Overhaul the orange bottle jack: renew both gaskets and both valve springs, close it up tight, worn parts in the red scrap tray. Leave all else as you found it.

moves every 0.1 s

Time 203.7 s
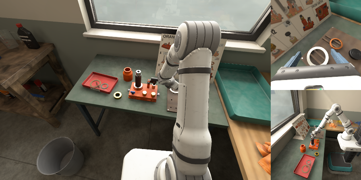C549 R575662401558571540557500418104e541541329

hold
hold
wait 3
R501508498
R502516497
R502519498
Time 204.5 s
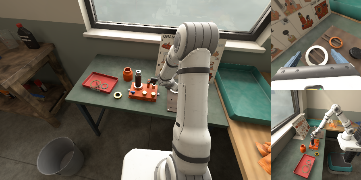C549 R575666401558571540557500418104e541543331

R501515500500500500470
R500509500
hold
R499501499
hold
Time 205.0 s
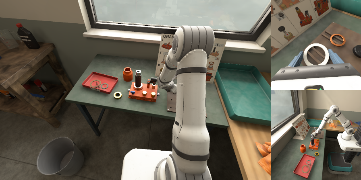C549 R576670401558571540557500418087e541546334

R500500500
hold
hold
hold
R500489500
R499476500
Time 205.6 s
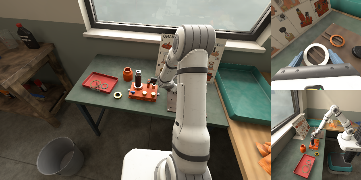C549 R576669400558571540557500418086e541545333

R496462499500501500500
R492453499
R485449500500502500500
R479450500500503500500
R470456500500503500500
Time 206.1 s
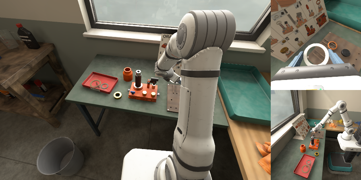C549 R568642401559571538554500416086e538532318

R463462500500503500500
R457468500500503500500
R454474501500503500500
R451478501500503500500
R450481501500503500500
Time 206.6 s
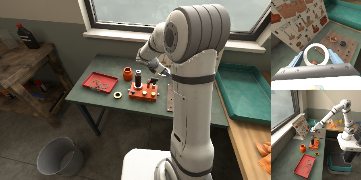C549 R544627401562571535550500413086e528528310

R449483501500503500500
R449484501500503500500
R449485501499503500500
R449489500500503501500
R452498500
